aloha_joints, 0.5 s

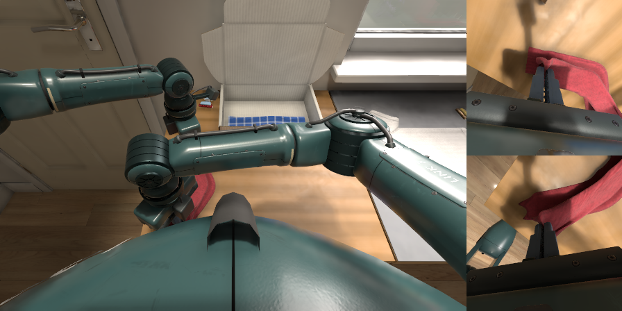R joints 66 -5 -92 96 67 -93 41, 288 116 61, -1 0 -100, 86 -50 -1, 3. L joints 80 28 -98 85 83 -76 -6, 495 115 55, 0 -1 -100, -91 -42 1, 4. Torso joints 390. Base. Head 0 53. Camera 103 0 530, 60 0 -80, 0 -100 0
[1.399, 0.485, -1.712, 1.488, 1.440, -1.335, -0.106, 0.04, 1.155, -0.090, -1.599, 1.679, 1.173, -1.627, 0.722, 0.03, 0.390, 0.000, 0.000, 0.000, 0.000, 0.923]

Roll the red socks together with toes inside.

[1.344, 0.482, -1.730, 1.465, 1.397, -1.287, -0.113, 0.05, 1.122, -0.103, -1.580, 1.582, 1.188, -1.569, 0.645, 0.05, 0.390, 0.000, 0.000, 0.000, 0.000, 0.923]
